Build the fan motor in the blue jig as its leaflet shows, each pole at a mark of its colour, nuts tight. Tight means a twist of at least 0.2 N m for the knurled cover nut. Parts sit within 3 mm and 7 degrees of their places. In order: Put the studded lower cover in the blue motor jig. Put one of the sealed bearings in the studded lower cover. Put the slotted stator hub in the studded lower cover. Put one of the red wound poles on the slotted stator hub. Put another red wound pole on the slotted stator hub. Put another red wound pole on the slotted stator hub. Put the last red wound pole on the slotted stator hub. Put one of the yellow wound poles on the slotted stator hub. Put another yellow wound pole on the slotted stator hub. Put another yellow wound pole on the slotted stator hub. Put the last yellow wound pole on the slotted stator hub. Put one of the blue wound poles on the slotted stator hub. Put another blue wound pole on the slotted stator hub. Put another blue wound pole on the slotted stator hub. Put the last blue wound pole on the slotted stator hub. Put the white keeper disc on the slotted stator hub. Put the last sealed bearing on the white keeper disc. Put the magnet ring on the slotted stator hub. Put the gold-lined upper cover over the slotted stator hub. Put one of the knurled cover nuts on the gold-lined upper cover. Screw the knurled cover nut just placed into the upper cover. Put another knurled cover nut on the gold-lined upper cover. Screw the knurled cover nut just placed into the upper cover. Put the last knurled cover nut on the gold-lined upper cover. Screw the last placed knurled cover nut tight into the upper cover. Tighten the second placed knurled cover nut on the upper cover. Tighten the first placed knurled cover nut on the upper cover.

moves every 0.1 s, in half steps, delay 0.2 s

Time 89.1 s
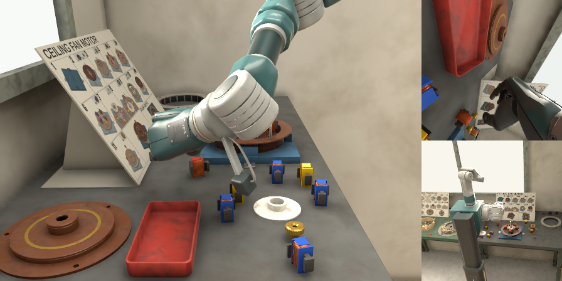C520 R480564413496549587401512488021t515522624i515571625m506544574r490540566l478539560e538502445

hold
hold
hold
hold
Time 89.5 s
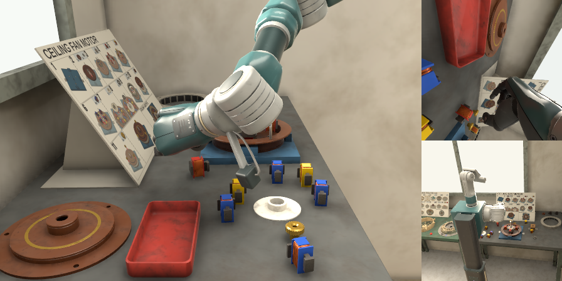C520 R481564415496549587401512488021t515522624i515571625m506544574r490540566l478539560e539502445

hold
hold
R502486501496508500500
R501476505490518501500
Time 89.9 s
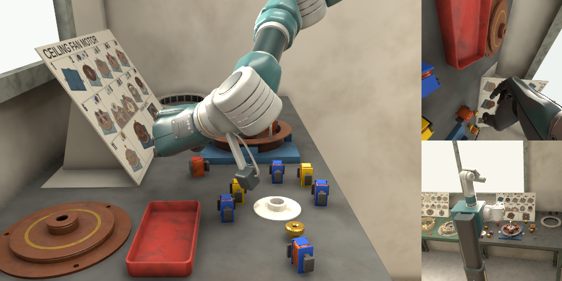C520 R481564415496549587401512488021t515522624i515571625m506544574r490540566l478539560e539502445

R501482510482534503500
R504496514475546504500
R506504517468556507500
R506506522465564512500e495488497
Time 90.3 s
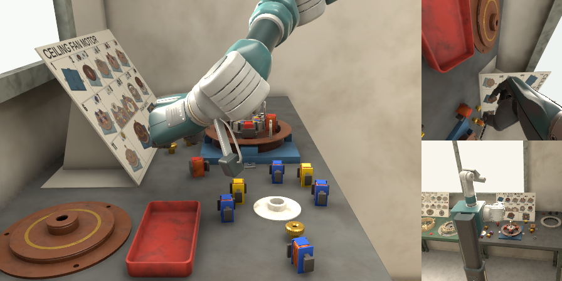C520 R481562416513560579401510509021t515522624i515571625m506544574r490540566l478539560e538501444

R507506525466568520500e492482507
R507504525468568523500e491486516
R511508525470568524500e494496527
R511508525472568528500e495496532
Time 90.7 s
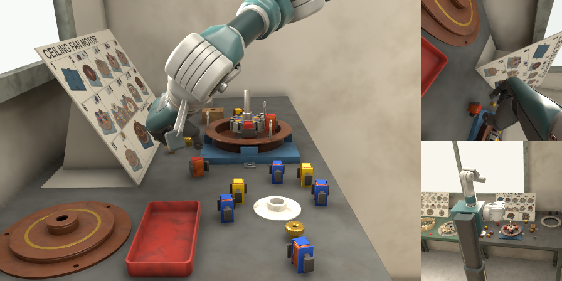C520 R483564420535579550414506551021t515522624i515571625m506544574r490540566l478539560e537499446

R514508524478568531500e495494536
R515508522481568533500e497494537
R516510521487564534500e498496536
R513508517491558532500e500498528
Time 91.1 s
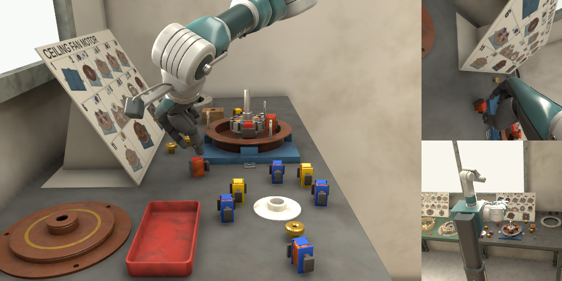C520 R486566424533593517448503585021t515522624i515571625m506544574r490540566l478539560e536498455

R512506511495546525500e504504521
R509502505497530517500e505506512
R506502501499516509500
hold
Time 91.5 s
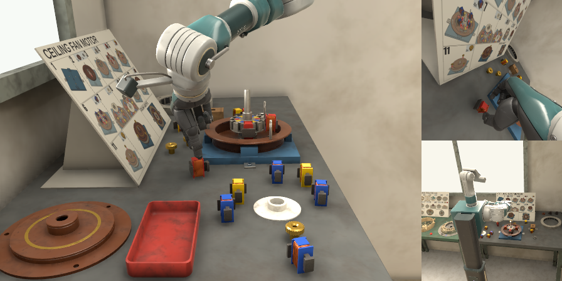C520 R487568426519598504477500597021t515522624i515571625m506544574r490540566l478539560e536498459

R503500499500500500500
hold
hold
hold
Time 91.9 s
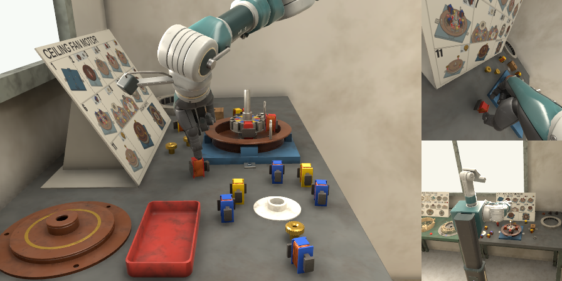C520 R487568427517599503481500598021t515522624i515571625m506544574r490540566l478539560e537499460

hold
R502498497
hold
R502498497
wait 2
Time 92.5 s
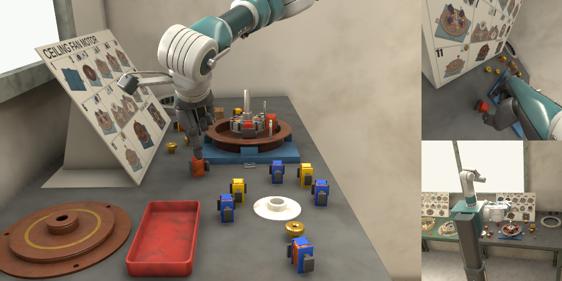C520 R487568426517599503481500598021t515522624i515571625m506544574r490540566l478539560e537499460

hold
R504510498t500504500i500495500
R505522499
R505526499500498500500t500504500i500495500
R501520498t500503500i500495500
R501512498500500500500t500503500i500495500
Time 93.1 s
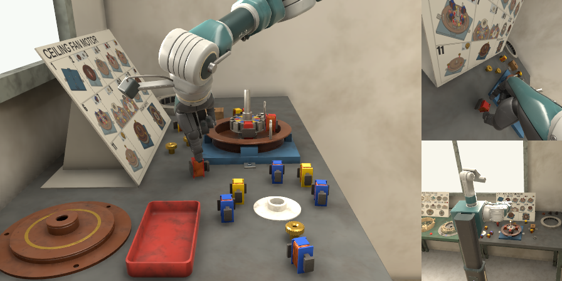C520 R488571426517598503481500598016t515525624i515567625m506544574r490540566l478539560e537500459

Rt500503500i500495500
Rt500503500i501495500
Rt500503500i501494500
Rt500504500i501494500
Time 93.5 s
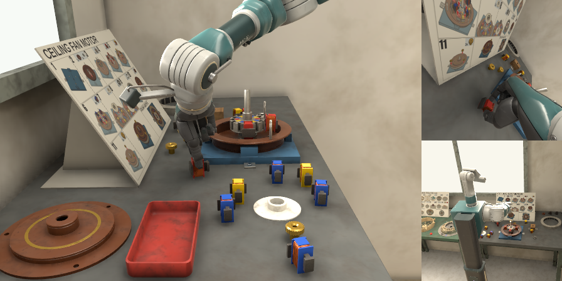C520 R488574426517598503480500598010t515528624i515562626m506544574r490540566l478539560e538501458

Rt499500500i500498499
Rt501516495i502484493m500500498r500500499l500500499
R503498499t504531487i506470484m500500497r500500497l501500497
R507484511502502501500t506541479i509462477
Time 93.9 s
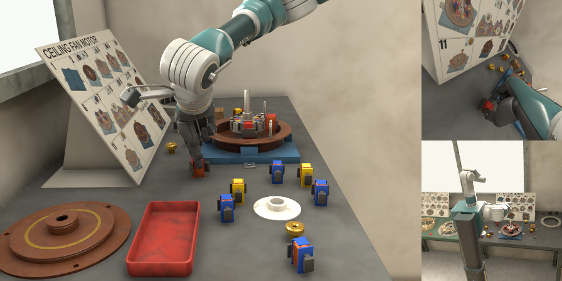C520 R488574426517598503480500598007t515529624i516559626m506544574r490540566l478539560e538501458

R513466526504506500500m500500497r500500497e493480528
R520450553509510501500m500500497r500500497l501500498e488452553
R529440574512514503500m500500497l500500498e484430567
R538436591515518502500m500500497r500500497l500500498e488414574
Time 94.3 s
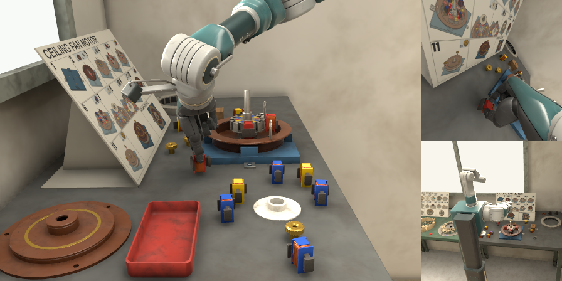C520 R489569430517598505483498598004t515532624i516558625m507544571r490540563l479539557e536496465

R541438597516520500500t505538480i508461476m500500497r500500497l500500498e493406568
R539444596514520499500e498406556
R536456590514520499500m500500497r500501497l500501498e504416546
R529478570513516498500e504440525
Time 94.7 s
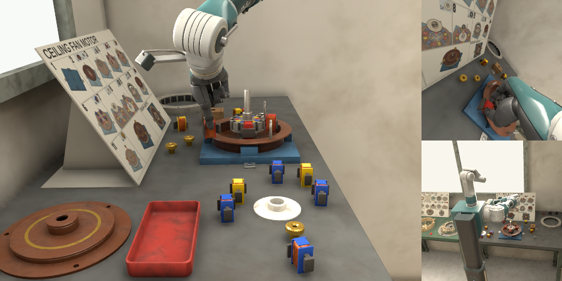C520 R495558447516598512493489599004t515532623i516558625m507544567r490540560l479539554e535483477

R521498551510512499500e501468510
R513508526i508461476m500501498r499501499l500501499e501490505
R507510508e500502500
hold
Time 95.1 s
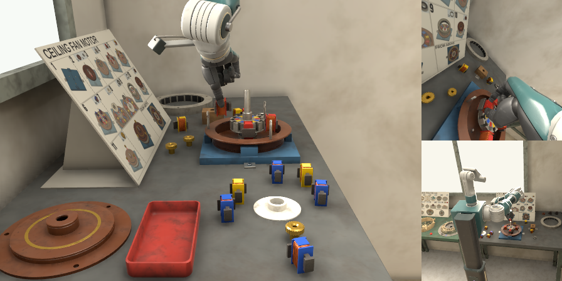C520 R502554463518597518505480598004t515532623i516558625m507544564r490541557l478540552e536469484

R501502498r500502499l500501499
hold
hold
hold
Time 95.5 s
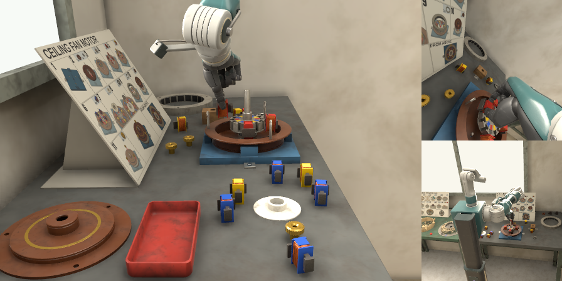C520 R502555464518597519505480598004t515532623i516558625m507545563r490542556l478542551e535470484

R502500497504508500500
R502502497506512501500
R502504497504510500500
R501502498
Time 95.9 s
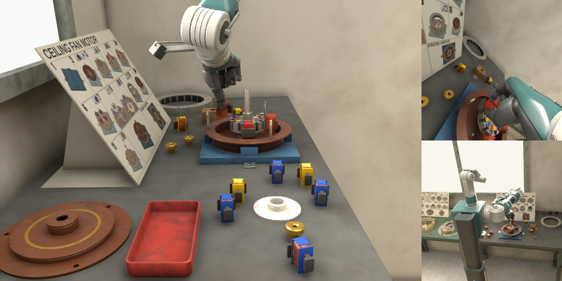C520 R502555464519596520510478597004t515532623i516558625m507545563r490543556l478542551e535471482

R503506499
R503510499
R503508499
R501504498
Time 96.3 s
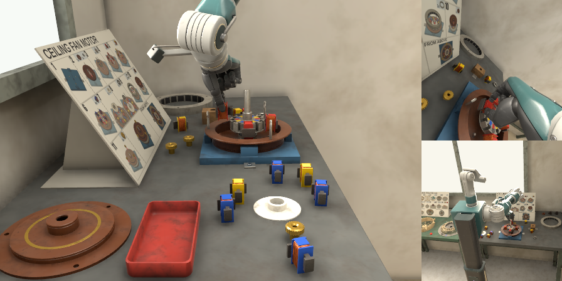C520 R502557464519596520511478597004t515532623i516558625m507545563r490543556l478542551e535472482

hold
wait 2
R504498498
R505500499501498503500
R507502500
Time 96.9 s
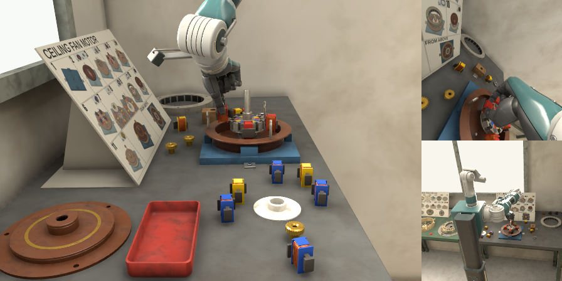C520 R502558464519596520511477597004t515532623i516558625m507545563r490543556l478542551e535473481

R505502499
R504502498
R501504498t507538480
R501504498
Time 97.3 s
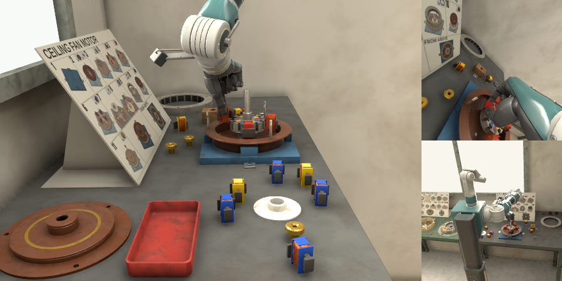C520 R503558464518596521511477597004t515532623i516558625m507545563r490543556l478542551e535473482

R502502497
R503502499493500500500
R502504504480500502500
R502502508473500503500
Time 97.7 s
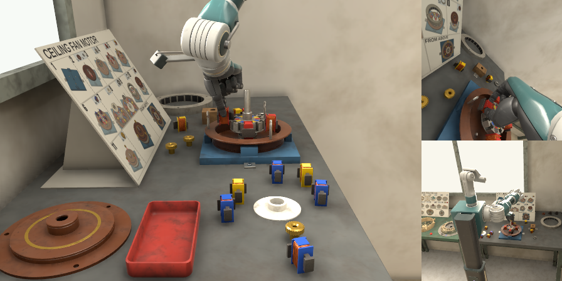C520 R502559464518596521511477597005t515532623i516558625m507545563r490543556l478542551e535473481

R504502509474500501500
R503504506481500501500
R502508501
R501510498
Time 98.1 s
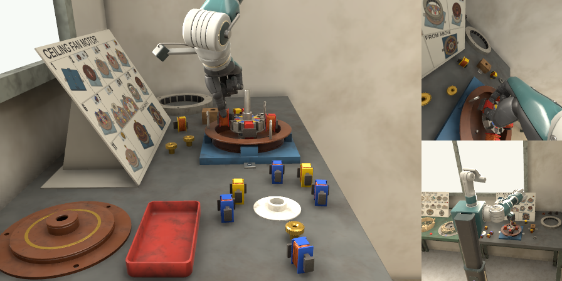C520 R503560465517598505511493599005t516532623i516558625m507545563r490543556l478542551e538472490

R502510497500500500500
R503508499
R503508499
hold
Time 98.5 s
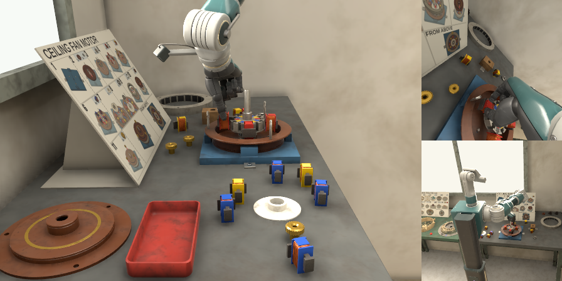C520 R503563465517599501511497599005t516532623i516558625m507545563r490543556l478542551e539473491

hold
hold
R501500498t503523492i504477490
Rt500502499i500498499
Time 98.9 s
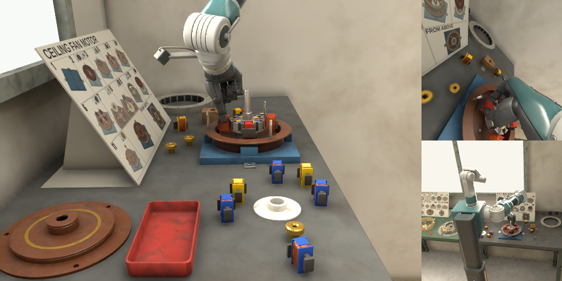C520 R503564466517599501511497599005t516532623i516558625m507545563r490543556l478542551e539474491

Rt500499500i500501500
Rt500499500i499501500
Rt501499500i500501500
R501494498t501498500i500502500
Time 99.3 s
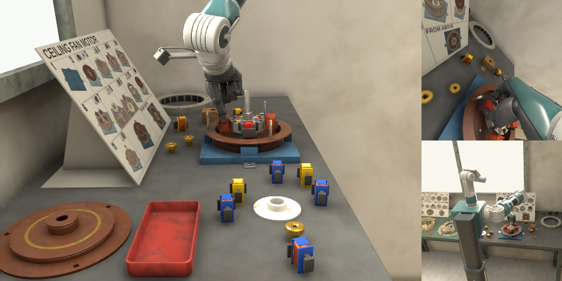C520 R503564466517599501511497599008t515530624i516561626m507545563r490543556l478542551e539474491

R499480502t500493500i499509500m500500502r500499502l500499501
R492464509501496503500t499491500i499510499m500498507r500498506l501498505
R480456527500492504500t499494501i499508500m500499504r500499504l500498503
R465460545499488506500t500498500m500499506r500497504l501498505
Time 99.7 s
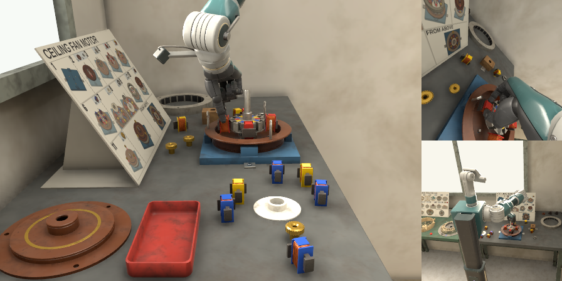C520 R502561466517599501511497599015t516526624i515566626m507545564r490543557l478542551e539471493

R456482556499484509500m499500506r500498504l500500503
R452510560499482509500t500501500
R445532568498480511500m500500502l500500502
R438542575497480512500m500500501r500500502
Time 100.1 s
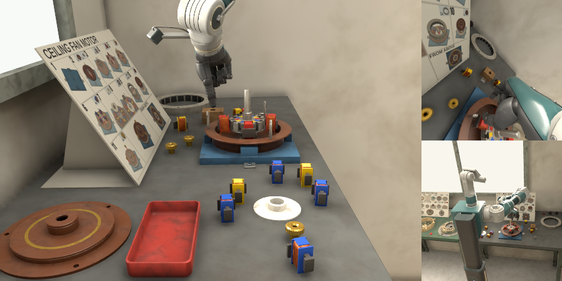C520 R494556476512599502501498600021t515522624i515572626m506543572r490539563l478540557e542468498

R438542575497480512500
R445540568497480512500m500500501r500501501l501500501
R458528552498484511500r500501501l501500501
R474520533500490507500
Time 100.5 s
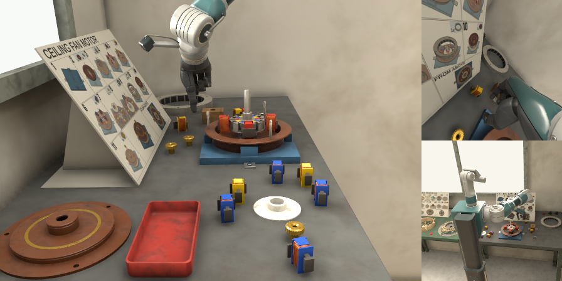C520 R483564490505600501489500599020t515522624i515572626m506543574r490539565l478539558e544471500

R488508514500494504500
hold
hold
hold
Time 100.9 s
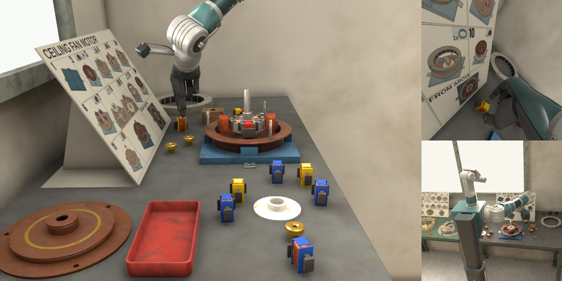C520 R476568498500600500480500598020t515522624i515572626m506543574r490540566l479539559e545475502

R503510499t500503500i500496500
R503522499t500505500i500494500
R503526499i500494500
R501522498t500504500i500494500
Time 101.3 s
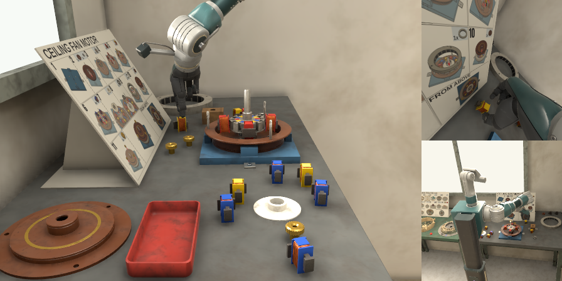C520 R476570498500600500480500598018t515524624i515570626m506543574r490540566l479539559e545476501

R503512499502502501500t500504500i501494500
Rt500504500i501494500
Rt500504500i501493500
Rt500504500i501493500
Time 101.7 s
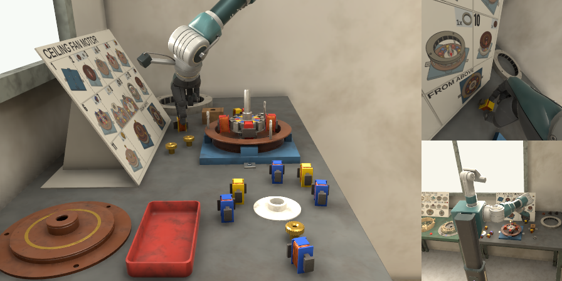C520 R476574498500600500481500598009t515529624i516563626m506543574r490540566l479539559e544478500

R501498498t500507498i501491497
Rt502524491i504477489m500500497r500500498l500500498
Rt505538481i507465479r500500497
R505496496t506541478i509463476m500500497l501500497
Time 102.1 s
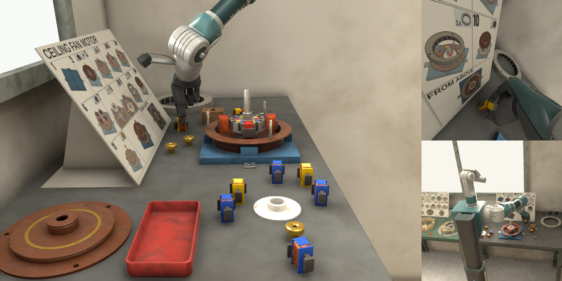C520 R476574498500600501481499598006t515530625i516559626m506543574r490540566l479539559e544478500

R512480486502508501500t506541478i509462476m500500497r500500497
R527462474502520501500m500500497r500500497l501501498
R544442451504536500500i509461476m500500497l500500498
R564432433507548500500t506539479m500500497r500500497l500500498
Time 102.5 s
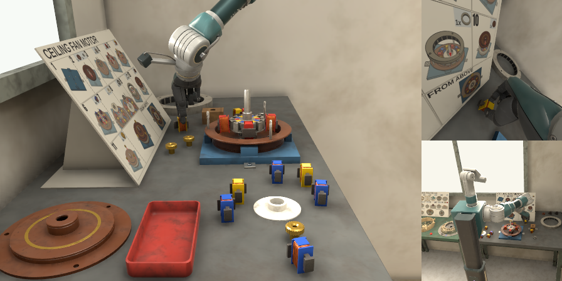C520 R477572497499600501485499599003t515533624i516559625m506544570r490540562l479539556e544476500

R571422421510556499500e485464478
R576420419509560496500t505539479m500500497r500501497l500501498
R576418417509562496500
R577420418509562496500m500500497r500501498l500501498
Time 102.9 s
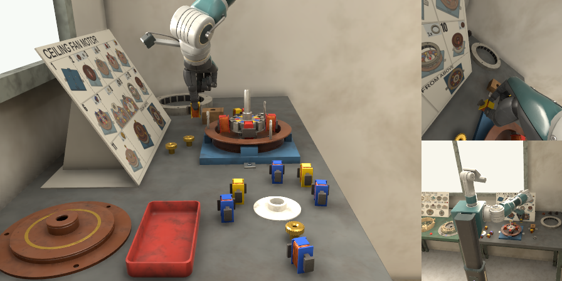C520 R490557483500600506519494598003t515533624i516559625m507544567r490540559l479540554e542469497

R574424420508560493500
R573432422507560492500m500501498r499501499
R570458423507558492500
R567488428505556491500r499501499l500501499
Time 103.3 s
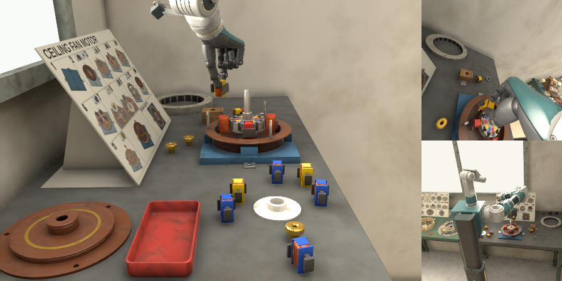C520 R505541467507599511558487580003t515533624i516559625m507544564r490541557l479541552e540466493

R556526442504546493500
R542554455503534495500
R531570467500524496500
R524568475499518497500
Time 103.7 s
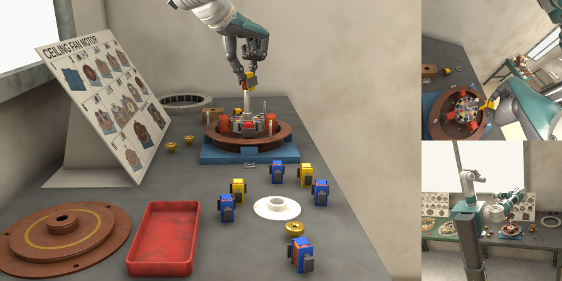C520 R518541455515598511582482555004t515533624i516559625m507545563r490542556l478542551e538472490

R515554486500510500500e478456450
R508538493500504500500
R497520498
R503520499
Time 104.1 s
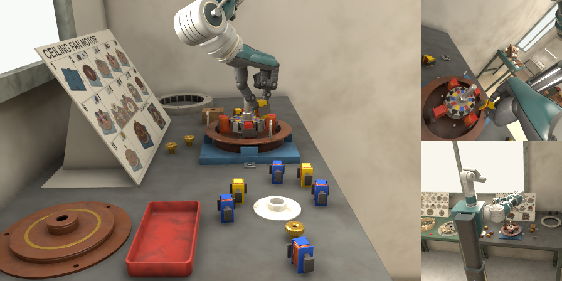C520 R522554450518598509586480546004t515533624i516559625m507545563r490542556l478542551e536473485

R502508501
R503504499
hold
hold
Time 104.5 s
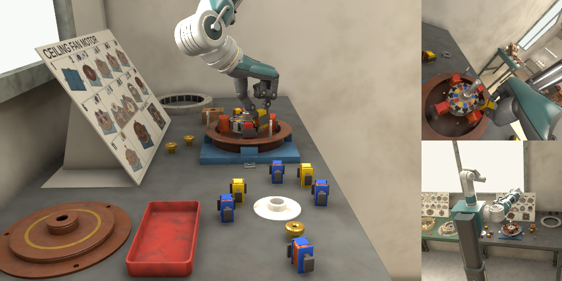C520 R522558450518598509587480545004t515533624i516559625m507545563r490542556l478542551e535471482

hold
hold
R500500500501502498500
R500500504504504498500
R500502507506504497500
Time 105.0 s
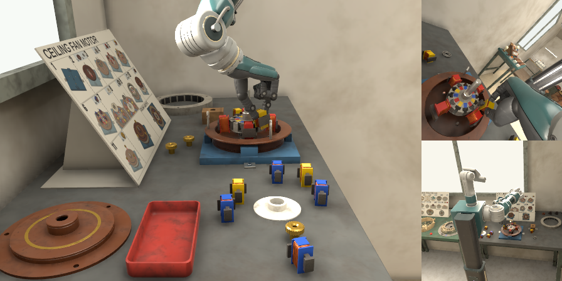C520 R522558450517598509587480545004t515533624i516559625m507545563r490542556l478542551e535471482

R501502505
R502504501
hold
R501504498
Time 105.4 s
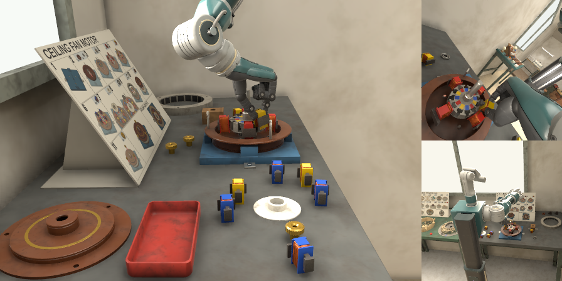C520 R521559452520597512588477543004t515533624i516559625m507545563r490542556l478542551e535473481

R501504498
R501504498
R504502500495502509500
R508502502488502521500
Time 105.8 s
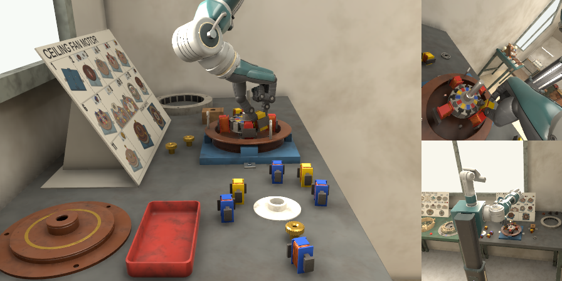C520 R521560452520597512587477543004t515533624i516559625m507545563r490542556l478542551e535473481

R510502503488502525500
R511502502489502524500
R507500500492502514500t507539480r500501499
hold
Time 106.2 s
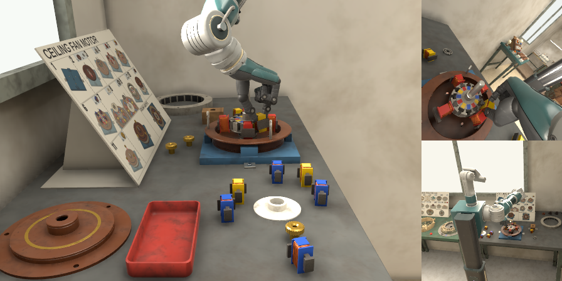C520 R522561452506600505590492543004t515533624i516559625m507545563r490542556l478542551e538470490

hold
Rt505534484i507465481
R501500498t502515495i503484494
Rt499500500i500501500
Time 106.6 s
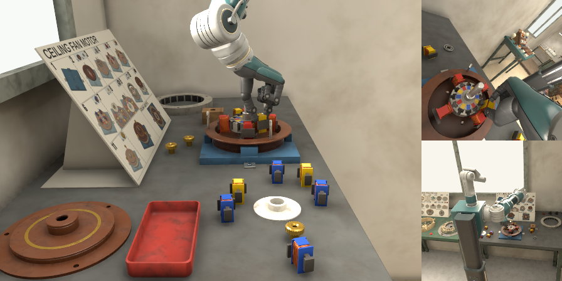C520 R522561452502600502591497542004t515533624i516559625m507545563r490543556l478542551e538469491

Rt500499500
Rt500499500i499501500
R504496498t500498499i499501499
R506480490500504500500t500496499i499504499m500500501r500500501
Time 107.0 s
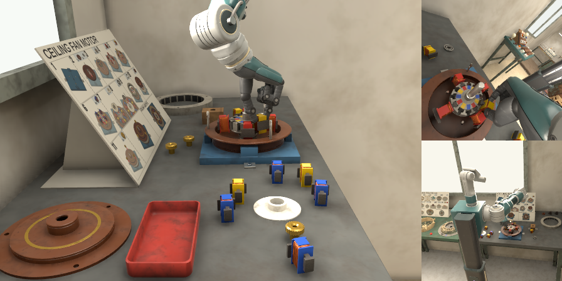C520 R522561452503600502591497542007t515531624i516562626m507545563r490543556l478542551e538469491

R510464478498508499500t500491500i499510499m500501503r500500503l500499501
R518474453494516499500i500509500m500498507r500499504l501498505
R530496427491526499500t500495501m500499504r500498507l500498504
R540522403487536499500m500499507r500499504l501498506
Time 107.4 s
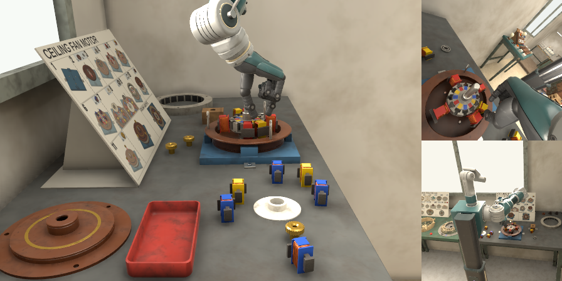C520 R523556449503600501592497539017t515525624i515568625m507545565r490542557l478541551e539467491

R546540388485542498500r500500504
R548548385484544500500m499500505r500500502l501500504e493548475
R547546391486542501500r500500502l500500502e495544476
R538534414487532502500r500500502
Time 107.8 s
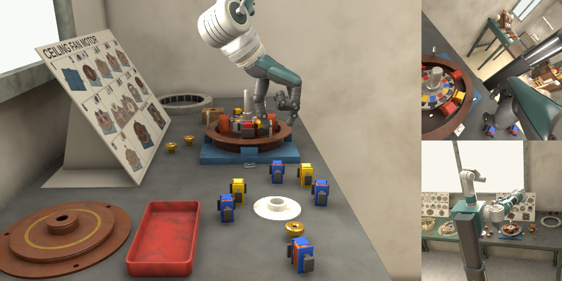C520 R531562429503600491599499513021t515522624i515571625m507544573r490541563l479539558e537475487

R527524442490522501500
R512512470495512501500r500499501
hold
hold
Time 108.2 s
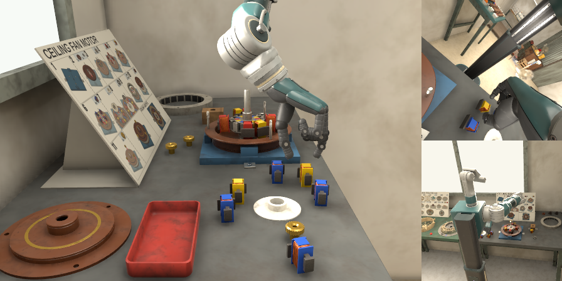C520 R538569413499599484600500492021t515522624i515572625m506544574r490541565l478539559e537481484

hold
hold
R504510498t500503500i499498500
R504522498500498500500t500505500i499496500
R503528499t500505500
